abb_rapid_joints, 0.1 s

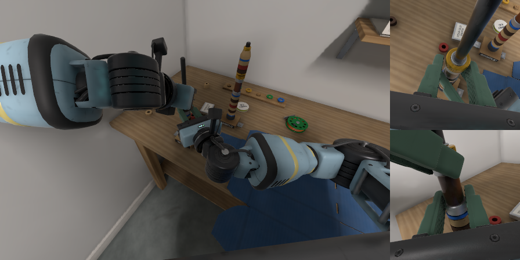R joints 92 30 -86 121 -26 -70 -94, 566 -15 952, 94 33 0, 33 -94 0, 27. L joints 128 25 -91 115 50 -70 -106, 556 -10 1001, 69 -33 -64, -43 -90 0, 31. Torso joints 360. Base. Head -6 49. Camera 208 -8 1259, 66 -7 -75, -10 -99 0
T_ROB_R: MoveAbsJ [91.7,29.7,-86.1,120.8,-25.5,-70.0,-93.6], vmax, fine, tool0;
T_ROB_R: g_MoveTo 26.6;
T_ROB_L: MoveAbsJ [128.4,25.1,-90.7,115.4,50.4,-70.4,-106.5], vmax, fine, tool0;
T_ROB_L: g_MoveTo 31.3;
Set_torso [360.4];
Set_base [0.0,0.0,0.0];
Set_head [-5.8,48.7];

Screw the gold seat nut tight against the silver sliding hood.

T_ROB_R: MoveAbsJ [91.7,29.8,-86.1,120.8,-25.5,-70.0,-93.6], vmax, fine, tool0;
T_ROB_R: g_MoveTo 13.0;
T_ROB_L: MoveAbsJ [128.6,25.2,-90.6,116.5,50.6,-71.2,-105.8], vmax, fine, tool0;
T_ROB_L: g_MoveTo 31.1;
Set_base [0.0,0.1,0.0];
Set_head [-5.8,48.6];
